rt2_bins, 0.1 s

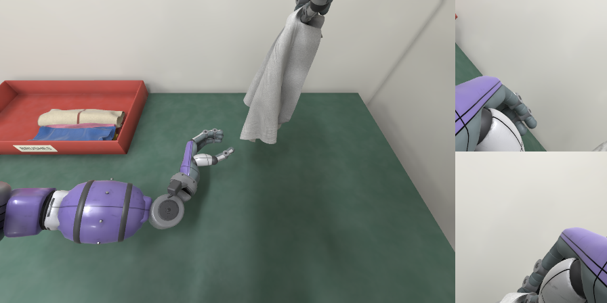R 478 -112 438, 54 -1 -84, 84 0 54, 0, tips 13 38 124, 22 49 125, 6 51 126, -13 47 122. L 469 11 137, 47 -88 -3, -88 -47 -1, 46, tips 15 -17 125, 21 -77 125, 4 -77 126, -13 -78 122. Base. Head 0 54. Camera 140 0 549, 59 0 -81, 0 -100 0

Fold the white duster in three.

0 128 128 128 128 128 128 254 128 128 128 128 128 128 128 128 128 128 128 128 125 120 126 124 126 139 134 128 128 128 128 128 128 128 128 128 128 128 128 128 128 128 128 128
